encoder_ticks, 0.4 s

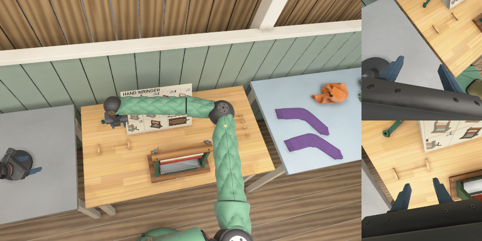R joints 93 15 -97 93 -87 84 79, 755 131 238, -1 -1 -100, -3 -100 1, 50. L joints 93 97 -96 120 -76 57 -30, 602 542 274, 38 -42 -83, -74 -67 0, 78. Torso joints 686. Base. Camera 139 44 1462, 43 -18 -89, -21 -97 10
3111,2222,947,3104,1058,3004,2947,50,3109,3153,960,3414,1186,2697,1706,78,686,0,0,2048

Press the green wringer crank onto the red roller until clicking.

3067,2133,936,2928,1038,2981,2753,50,3109,3154,961,3415,1186,2697,1707,78,686,0,0,2048
